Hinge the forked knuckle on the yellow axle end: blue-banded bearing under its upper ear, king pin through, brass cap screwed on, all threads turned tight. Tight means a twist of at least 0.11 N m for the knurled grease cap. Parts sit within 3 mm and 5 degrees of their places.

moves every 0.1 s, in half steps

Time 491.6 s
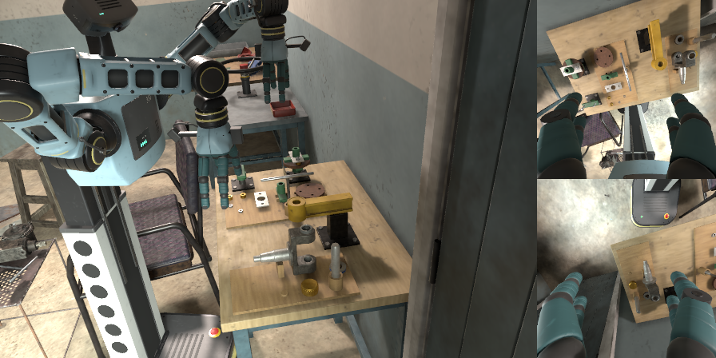C528 R471598434500600500514500599112t519434631i519566631m481566631r481434631e401532404 L503577521500600500487500401112t519566631i519434631m481434631r481566631e464539585

R498498501 L496500502
B500497503
B500487510
B500475520
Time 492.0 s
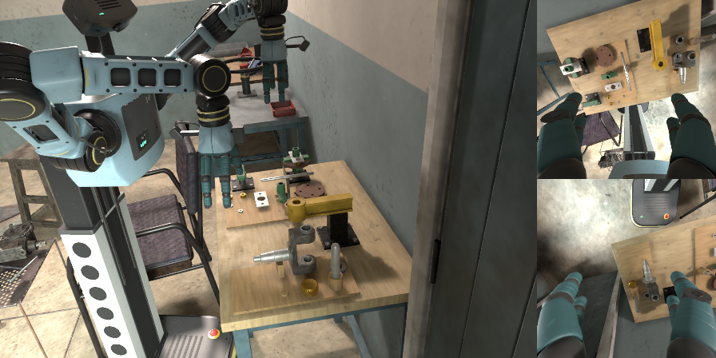C528 R473597433500600500512500599112t519434631i519566631m481566631r481434631e403532402 L502577521500600500489500401112t519566631i519434631m481434631r481566631e463539583

R496502493 L498498492 B501464530
B501455537
L499498492 B502448542
B502444545
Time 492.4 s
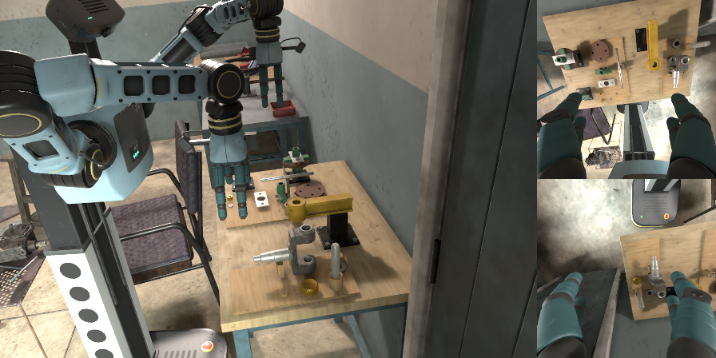C528 R479598424500600500502500600112t519434631i519566631m481566631r481434631e413532386 L499577514500600500499500400112t519566631i519434631m481434631r481566631e453539572

B502444546
B502447543
B502453539
B501461532
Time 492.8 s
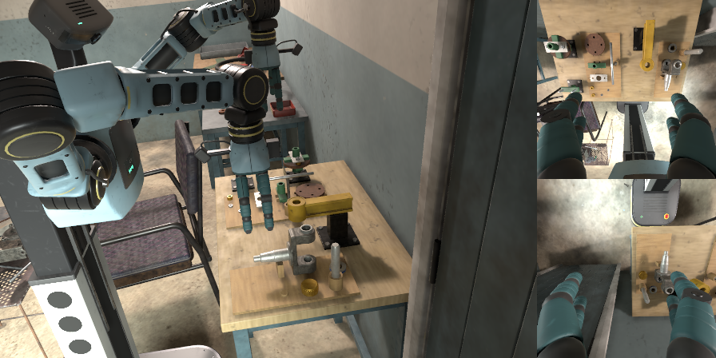C528 R489598412500600500487500599112t519434631i519566631m481566631r481434631e428532368 L497577504500600500513500401112t519566631i519434631m481434631r481566631e443539558

B500471524
B500482515
hold
hold
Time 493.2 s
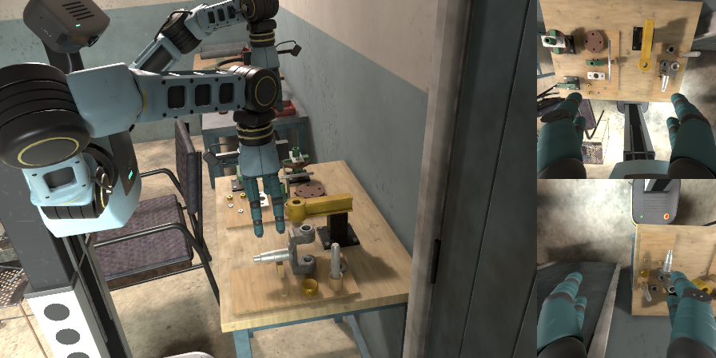C528 R492598410500600500483500599112t519434631i519566631m481566631r481434631e434531362 L496577503500600500517500401112t519566631i519434631m481434631r481566631e440540553

hold
hold
hold
hold
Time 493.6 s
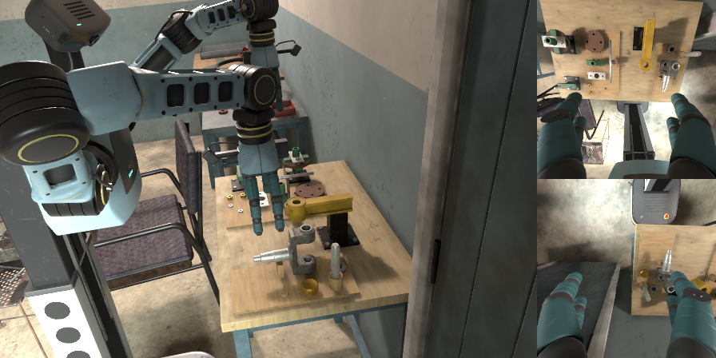C528 R492598411500600500484500599112t519434631i519566631m481566631r481434631e434532362 L496577503500600500517500401112t519566631i519434631m481434631r481566631e440539552

E511497
E533490
E553484
E558483
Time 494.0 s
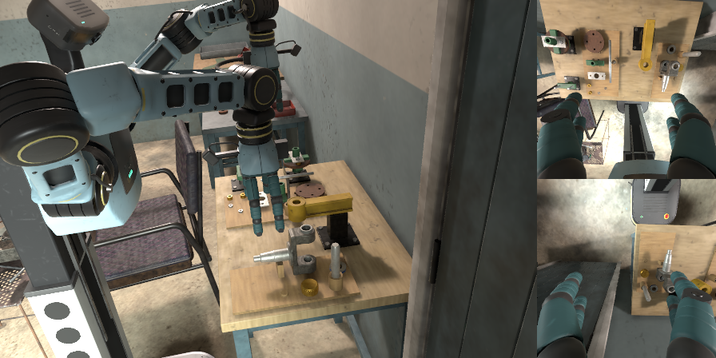C528 R492598411500600500484500599112t519434631i519566631m481566631r481434631e434532362 L496577503500600500517500401112t519566631i519434631m481434631r481566631e440539552

E542488
hold
hold
hold
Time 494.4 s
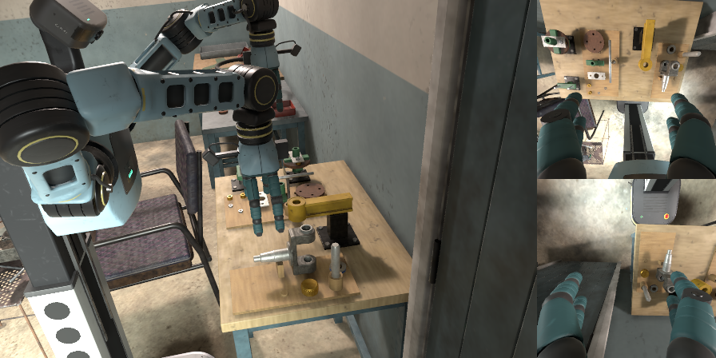C528 R492598411500600500484500599112t519434631i519566631m481566631r481434631e434532362 L496577503500600500517500401112t519566631i519434631m481434631r481566631e440539552

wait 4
R498498500502502498500
R502494494506504496500
R507492487515508493500e484514479
R512488479523512490500e473524466
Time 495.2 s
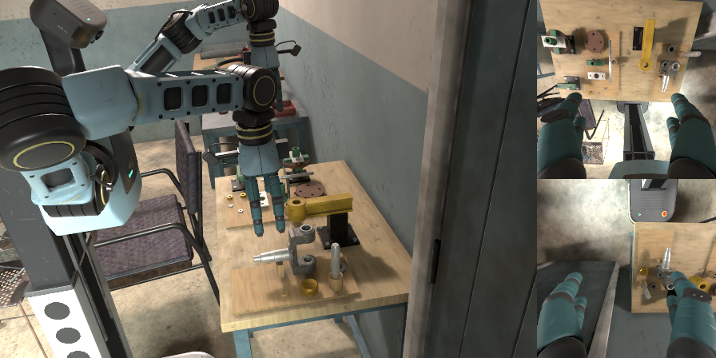C528 R493597410502600504486496599112t519434631i519566631m481566631r481434631e433533360 L496577503500600500517500401112t519566631i519434631m481434631r481566631e440539552

R514486475533516487500e464536455
R518484475543518485500e458552444
R522484480552518482500e459570440
R527484492560516481500e463588439
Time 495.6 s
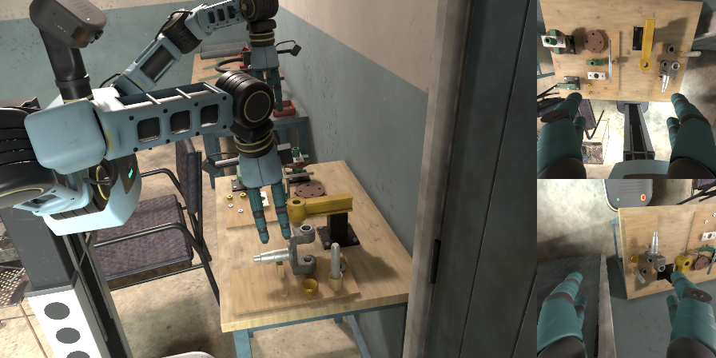C528 R497594406512595528495472596112t519434631i519566631m481566631r481434631e425542350 L496577503500600500517500401112t519566631i519434631m481434631r481566631e440539552

R531484509566512479500
R533484533570506478500e492616451
R532482557570500480500e513626463
R524486574560488483500e538628477 L498500504
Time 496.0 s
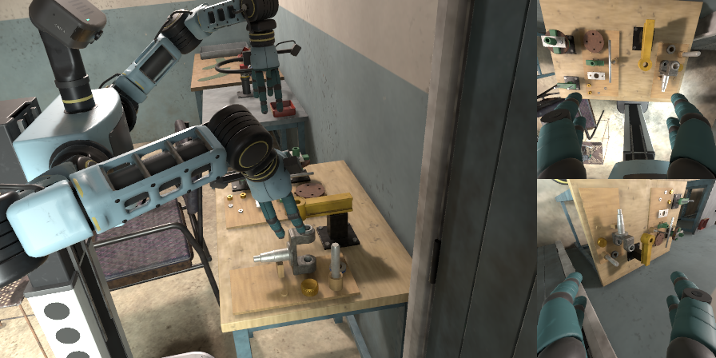C528 R503591411525573564493436576112t519434631i519566631m481566631r481434631e422562341 L496577503500600500517500401112t519566631i519434631m481434631r481566631e440540552

R510502579537474487500
R496522578511460493500e583602515 Le502500498
R484536575486450497500e600582530
R480538575470448500500e611552545
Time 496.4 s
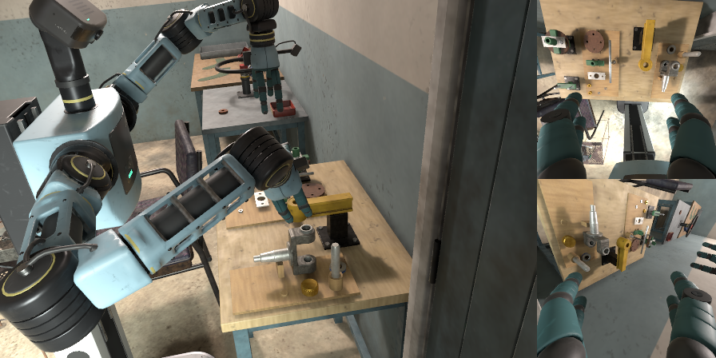C528 R504594424513562577475427563112t519434631i519566631m481566631r481434631e435581342 L496577503500600500517500401112t519566631i519434631m481434631r481566631e440539552

R478538568457452505500e614522557
R481532559447460506500e609496565
R484522547440468503500e603472571
R489512533434474497500e588456573 Le502502498
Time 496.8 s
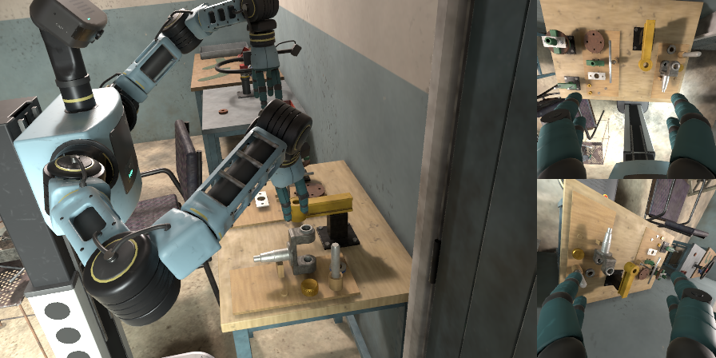C528 R500601435492582556459446573112t519434631i519566631m481566631r481434631e454582353 L496577503500600500517500401112t519566631i519434631m481434631r481566631e440539553

R496502520435480491500e573442570
R501492508437486487500e559438567
R504486500443492487500e543442558
R506482495451496486500e532448551
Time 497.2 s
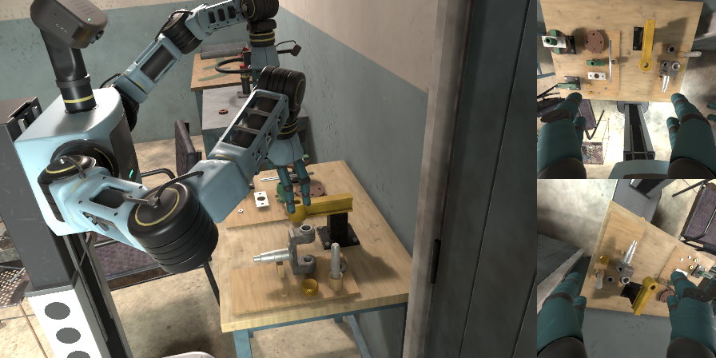C528 R501601436494598520448480583112t519434631i519566631m481566631r481434631e466572364 L496577503500600500517500401112t519566631i519434631m481434631r481566631e440539552

R507482493461500487500e521456540
R505484492473500490500e512468527
Re507482517
R498494500494500498500
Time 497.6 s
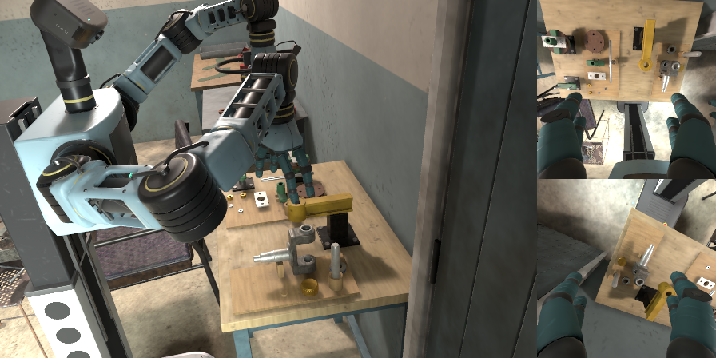C528 R502598434500600501447499585112t519434631i519566631m481566631r481434631e468566369 L496577503500600500517500401112t519566631i519434631m481434631r481566631e440540552

R498498500
hold
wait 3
R496498502
R494498502
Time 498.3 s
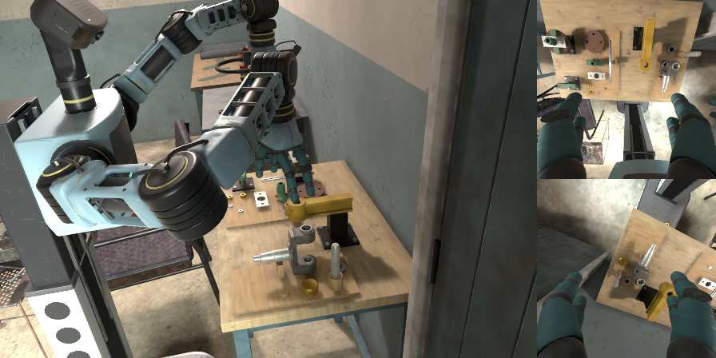C528 R502598434500600500448500585112t519434631i519566631m481566631r481434631e468565370 L496577503500600500517500401112t519566631i519434631m481434631r481566631e440540552

hold
hold
hold
R505506506t500504500i500495500m500495500r500505500 L496502506t500495500i500505500m500505500r500495500
R517518513t500512500i500488500m500488500r500512500 L495504510t500488500i500512500m500512500r500488500
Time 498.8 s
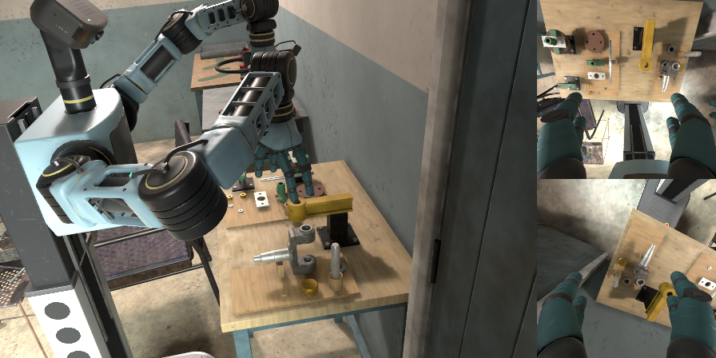C528 R502598435500600500448500585112t519434631i519566631m481566631r481434631e468565370 L496577503500600500517500401112t519566631i519434631m481434631r481566631e440540553

R536536525500498500500t500512500 L493510517t500488500i500512500m500512500r500488500
R553550536t500511500i500489500m500489500r500511500 L492514527t500489500i500511500m500511500r500489500
R569562546500496500500t500511500i500489500m500489500r500511500 L489520537500502500500t500489500i500511500m500511500r500489500
R576570550t500511500i500489500m500489500r500511500 L486524545t500489500i500511500m500511500r500489500
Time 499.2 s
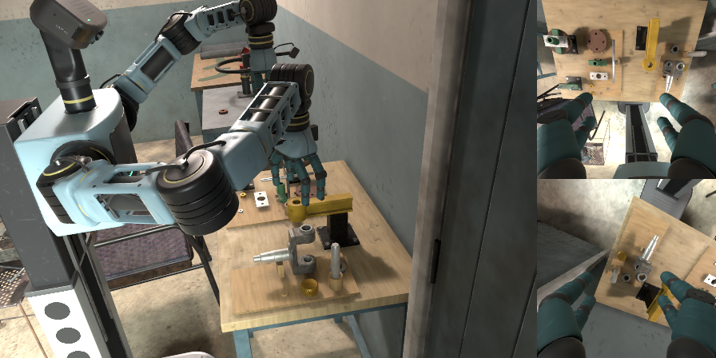C528 R511606440499600500447500584084t519451631i519551632m481551632r481449632e473568376 L495580507500600500517500401084t519549631i519449631m481449631r481551631e438541557

R580574553500496498500t500511500i500489500m500489500r500511500 L484528549t500491500i500511500m500511500r500489500
R580576553t500511500i500489500m500489500r500511500 L484530551500502500500t500494500i500510500m500510500r500490500
R578576552502496496500t500504500i500490500m500490500r500510500 L484532553t500497500i500503500m500503500r500497500
R572578548500496496500t500505500i500496500m500496500r500504500 L484532553t500491499i500512499m500512499r500488499
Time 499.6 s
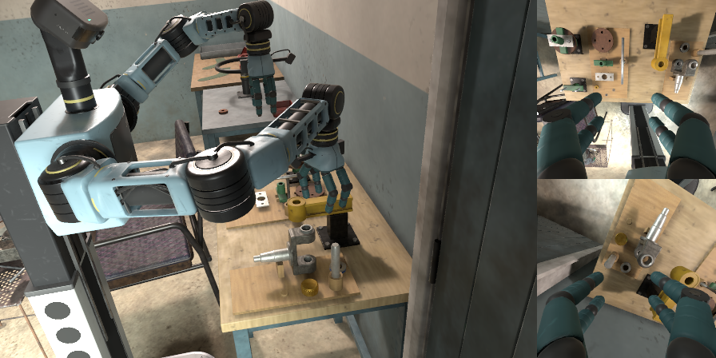C528 R526620449498600500445499583058t519463631i519538632m481538632r481462632e478573390 L493585516500600500515500401063t519540631i519460631m481460631r481540631e434544564

R561586541500496496500t500501499i500500499m500500499r500500499 L484530553500502500500t500500499i500500499m500500499r500500499
R548594532t500507499i500492499m500492499r500508499 L484530551t500502500i500498500m500498500r500502500e475516534
R529604518t500501500i500499500m500499500r500501500 L484530551i500495500m500495500
R515612509t500506499i500490499m500490499r500510499 L486528547
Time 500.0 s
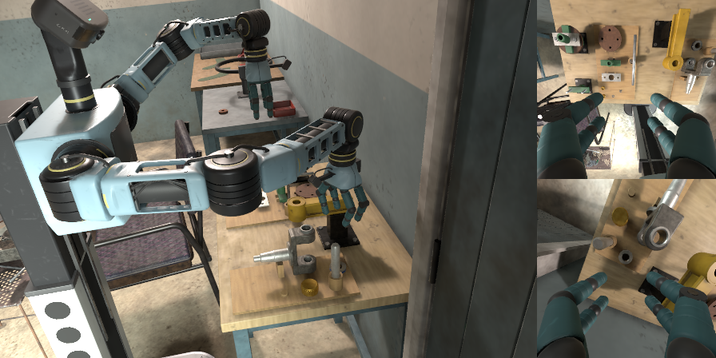C528 R535636456499600500443500582049t519468631i519533631m481533631r481467631e480580402 L490591526500600500514500401062t519539631i519461631m481461631r481539631e429548572

R504612502t500498500i500501500m500501500r500499500 L487522539500502500500
R500606500 L489520533
R498582498 L492514523
R496556498 L493510515
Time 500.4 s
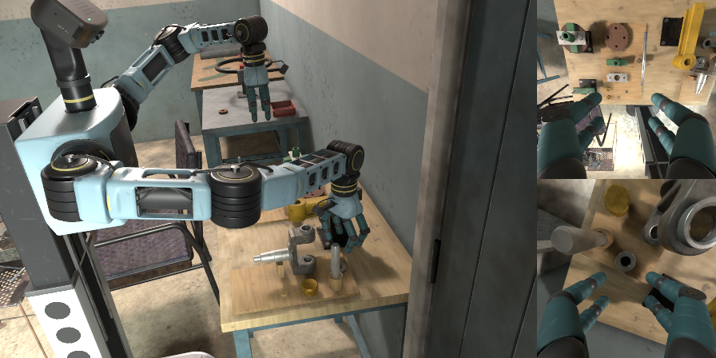C528 R536655456499600500443500582051t519466631i519533631m481533631r481467631e480588405 L489595533500600499514499401063t519540631i519460631m481460631r481540631e426551576

R496530498
hold
hold
hold
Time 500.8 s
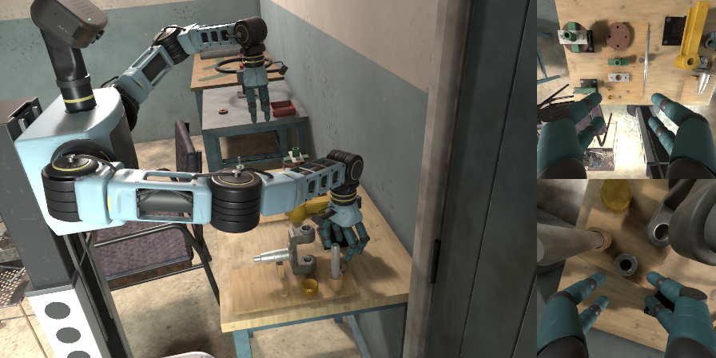C528 R536659456500600500443500582052t519466631i519534631m481534631r481466631e480590405 L488596534500600500514500401063t519540631i519460631m481460631r481540631e425552576

hold
hold
hold
R498496498 L496496498
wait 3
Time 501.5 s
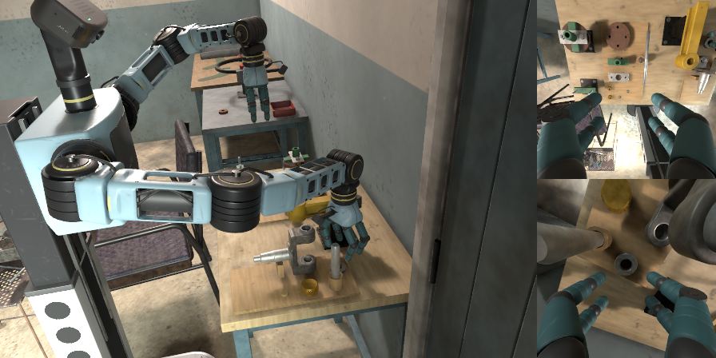C528 R536659456500600500443500582052t519466631i519534631m481534631r481466631e480590405 L488595534500600500514500401063t519540631i519460631m481460631r481540631e425551576

R498508498
R496520496
R496536496
R496544496500498500500
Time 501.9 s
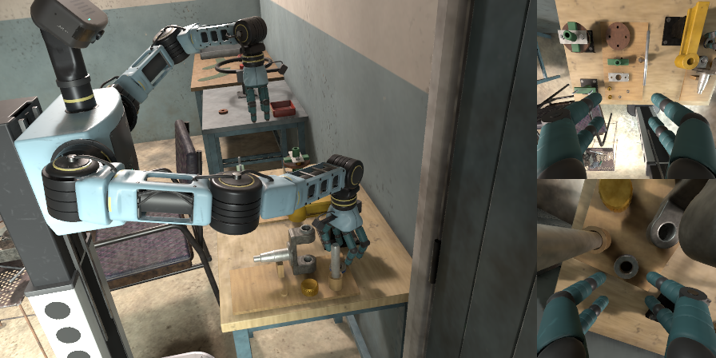C528 R536663456500600500443500582052t519466631i519534631m481534631r481466631e479592406 L488595534500600500514500401063t519540631i519460631m481460631r481540631e425551576

R496544496
R498538496
R498532498
R496526498
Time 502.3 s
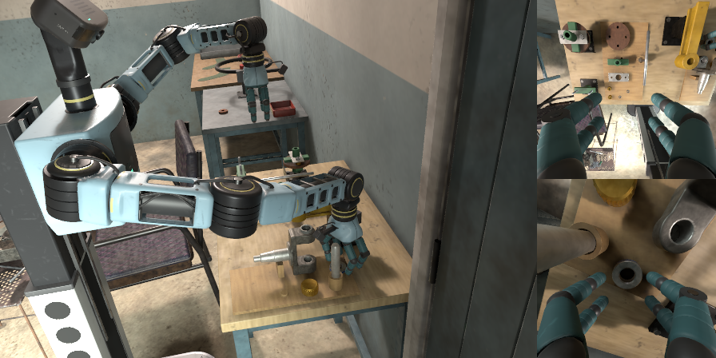C528 R536670456500600500443500582052t519466631i519534631m481534631r481466631e479595408 L488595534500600500514500401063t519540631i519460631m481460631r481540631e425551576

hold
R496506498
hold
hold
Rt500506500i500494500m500494500r500506500
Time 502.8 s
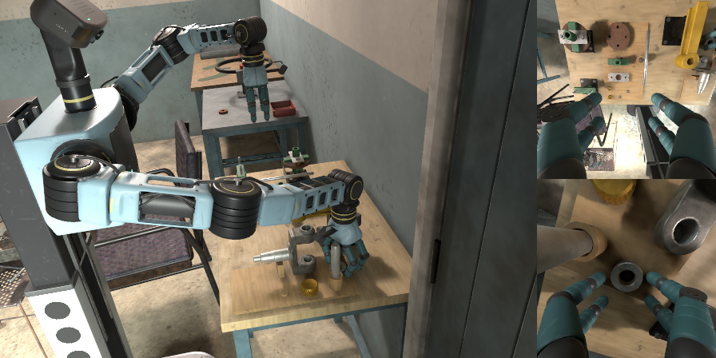C528 R536671456500600500443500582052t519466631i519534631m481534631r481466631e478596409 L488595534500600500514500401063t519540631i519460631m481460631r481540631e425551576

Rt500512500i500488500m500488500r500512500
R498502498t500512500r500512500
Rt500512500i500488500m500488500r500512500
Rt500499500i500500499m500488500r500511500
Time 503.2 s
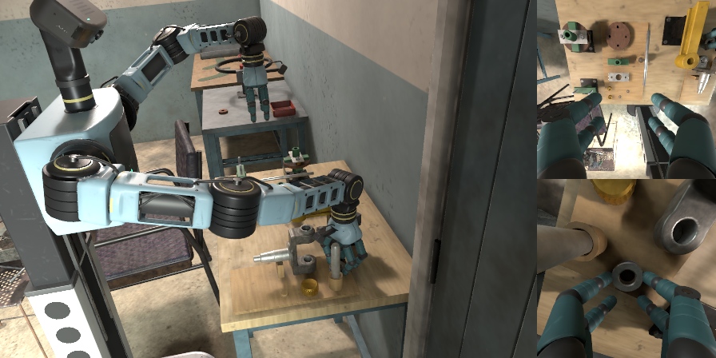C528 R536671456500600500443500582036t519475631i519528632m481523631r481478631e478596409 L488595534500600500514500401063t519540631i519460631m481460631r481540631e425551576

Rt500503499i500492498m500496499r500504499
Rt500508497i500485495m500493496r500508496
Rt500513496i500479494m500489495r500512494
R498500498r500510495
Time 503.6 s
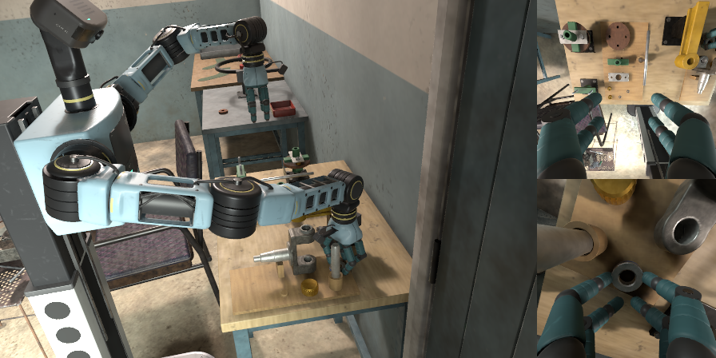C528 R536671455500600500443500582035t519476631i519527631m481513628r481488628e478596409 L488595534500600500514500401063t519540631i519460631m481460631r481540631e425551576

R496490498t500513496i500479494m500492497r500508497
R496474498t500513497r500503499
R498448498m500498499
R498424498
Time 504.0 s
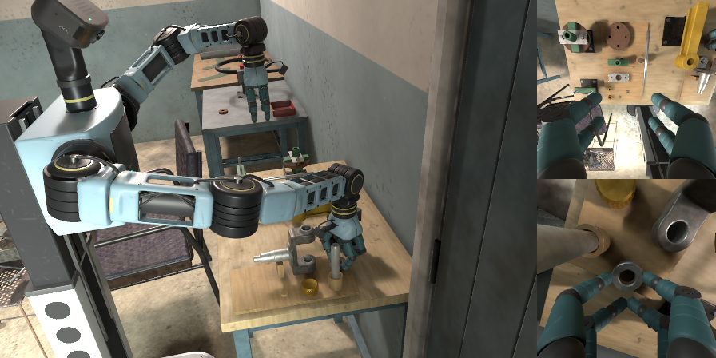C528 R536668455500600500443500582034t519476631i519526631m481508626r481494626e479594407 L488595534500600500514500401063t519540631i519460631m481460631r481540631e425551576

R496400500
R498386498
R498378500
R496380500
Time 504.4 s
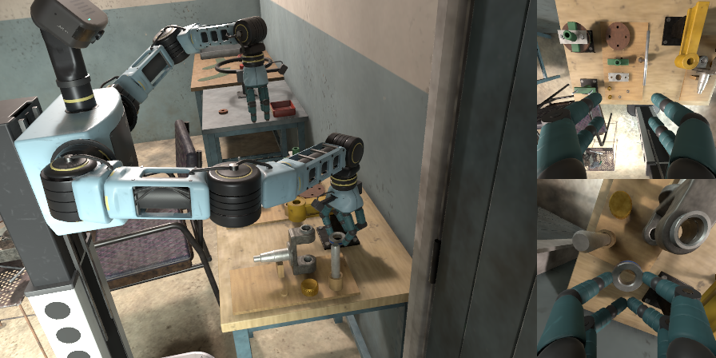C528 R536646456500600500443500582034t519476631i519527631m481508626r481494626e480586403 L488595534500600500514500401063t519540631i519460631m481460631r481540631e425551576

R491386507500498502500
R487398517500494502500
R475420536500486500500
R463442555500478500500 L498500500
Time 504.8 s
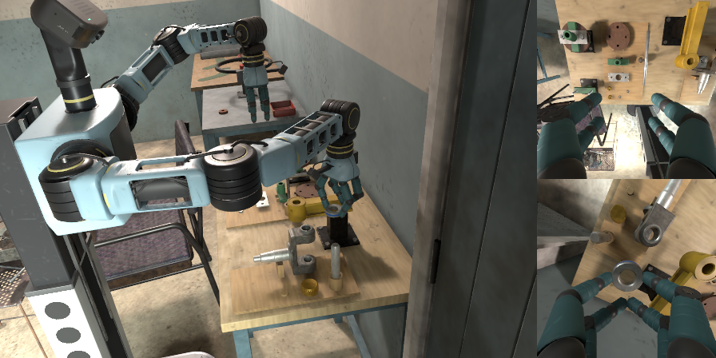C528 R534631458500600500440500580034t519476631i519527631m481508626r481494626e480578403 L488595534500600500514500401063t519540631i519460631m481460631r481540631e425551576

R452466576500470500500
R442482592500466500500
R438492601500464500500
R436496601502462500500
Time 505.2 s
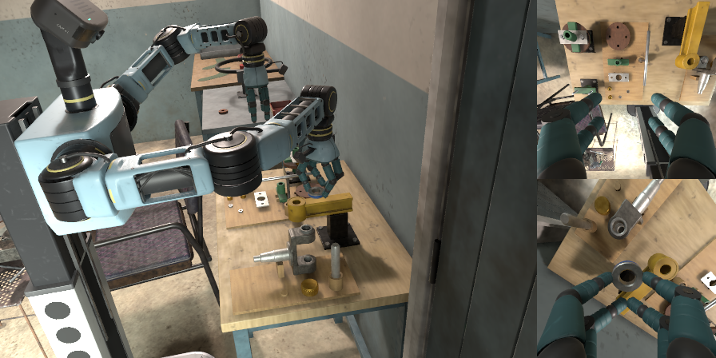C528 R524626476500600500423500564034t519476631i519527631m481508626r481494626e480575412 L488595534500600500514500401063t519540631i519460631m481460631r481540631e425551576

R440496595502464500500
R445496586502468500500
R456496567500474500500
R468496544500482500500
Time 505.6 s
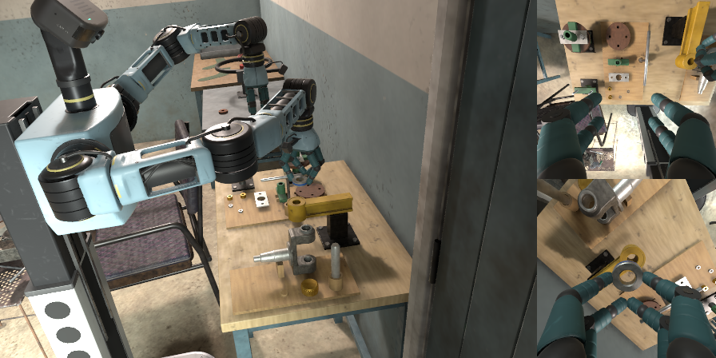C528 R515626491500600500413500548034t519476631i519527631m481508626r481494626e478575423 L488595534500600500514500401063t519540631i519460631m481460631r481540631e425551576

R482498523
hold
hold
hold
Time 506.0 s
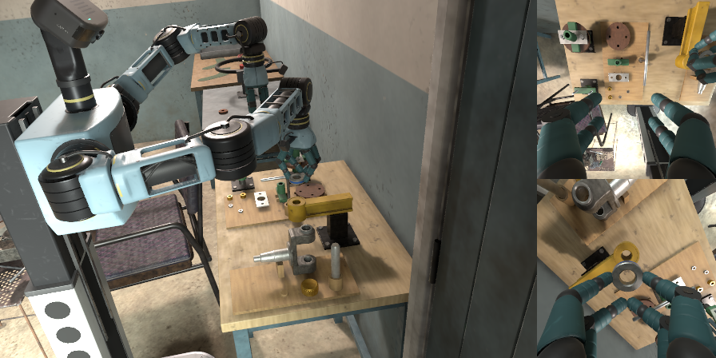C528 R514626493500600500411500546034t519476631i519527631m481508626r481494626e478575425 L488595534500600500514500401063t519540631i519460631m481460631r481540631e425551576

hold
hold
hold
R498498496
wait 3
R495512492
R493526485
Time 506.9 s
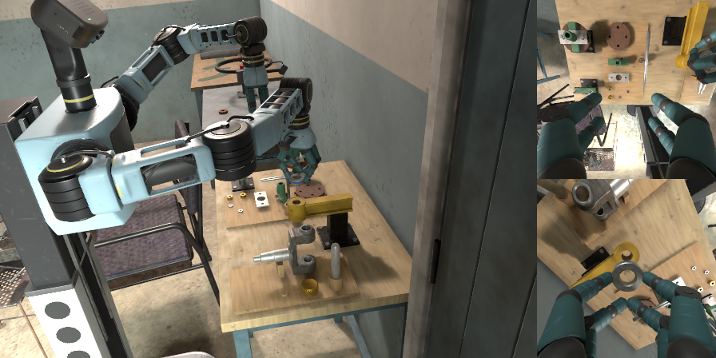C528 R514626493500600500411500546034t519476631i519527631m481508626r481494626e478575425 L488595534500600500514499401063t519540631i519460631m481460631r481540631e425551576

R491544481
R490554479
R491550481
R493538487
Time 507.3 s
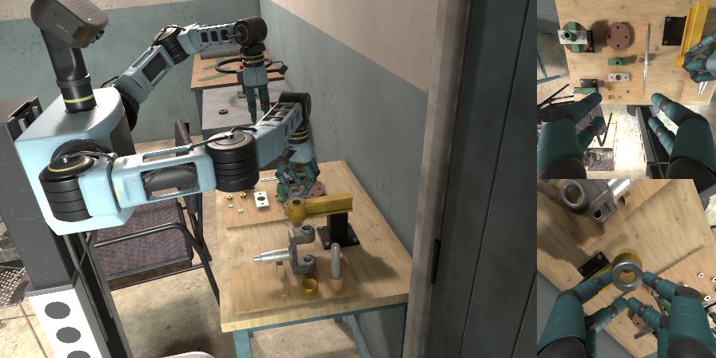C528 R512635490500600500411500546034t519476631i519527631m481508626r481494626e479579421 L488595534500600500514499401063t519540631i519460631m481460631r481540631e425551576

R496528494
R496522496
R498514498
hold
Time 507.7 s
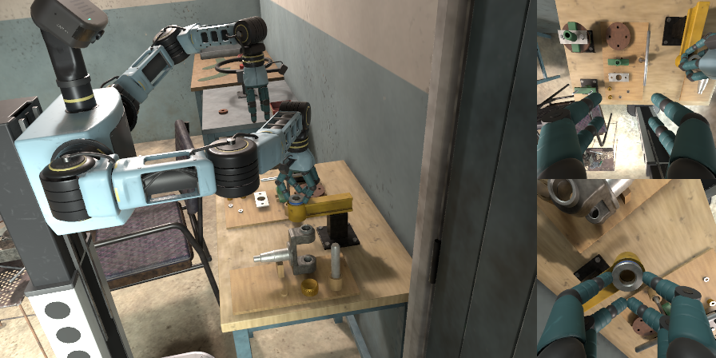C528 R512640490500600500411500546034t519476631i519527631m481508626r481494626e479582420 L488595534500600500514499401063t519540631i519460631m481460631r481540631e425551576

hold
hold
R498500498500502500500t500510497i500484496
R498500498500504500500t500503499i500495499m500499500r500501500
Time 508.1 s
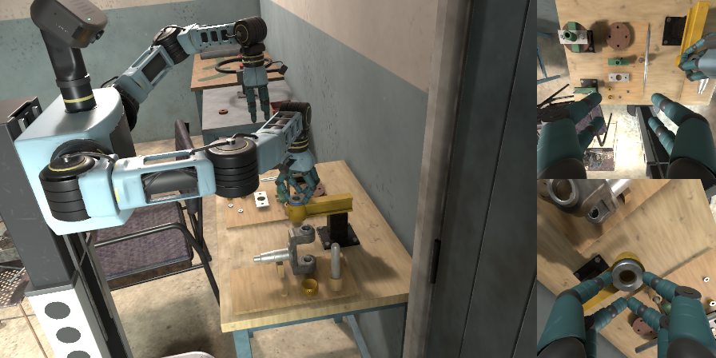C528 R512640490500600500412500547034t519476631i519527631m481508626r481494626e479582420 L488595534500600500514500401063t519540631i519460631m481460631r481540631e425551576

Rt500499500i500501500m500501500r500499500
R498498498502504500500t500497500i500503500m500503500r500497500 L498500496
R498486496t500495500i500505500m500505500r500495500 L499506484502500494500
R498472494t500488500i500512500m500520503r500479504 L501514468503500488500
